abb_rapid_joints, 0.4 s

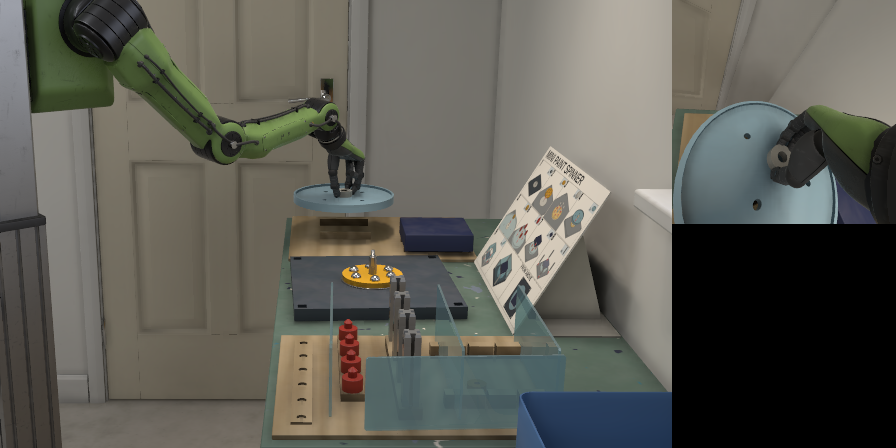R joints 41 -6 60 -64 -7, 699 -87 115, 1 0 -100, 99 16 1, 30, tips 16 23 124, 24 69 126, 5 68 125, -10 42 56. Torso joints 760. Base. Camera -724 -1724 627, 63 73 -27, 76 -65 1
MoveAbsJ [40.7,-5.7,59.9,-63.6,-7.1], vmax, fine, tool0;
g_MoveTo 30.2;
Set_thumb [15.6,23.2,124.4];
Set_index [24.1,68.5,125.9];
Set_middle [5.3,68.2,124.8];
Set_ring [-10.2,42.1,56.5];
Set_torso [760.0];
Set_base [0.0,0.0,0.0];

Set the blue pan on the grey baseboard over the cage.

MoveAbsJ [36.2,-4.5,75.8,-74.7,-6.1], vmax, fine, tool0;
g_MoveTo 15.4;
Set_thumb [18.4,52.0,114.8];
Set_index [21.7,51.6,121.0];
Set_middle [5.4,56.1,120.3];
Set_ring [-10.6,42.4,56.3];
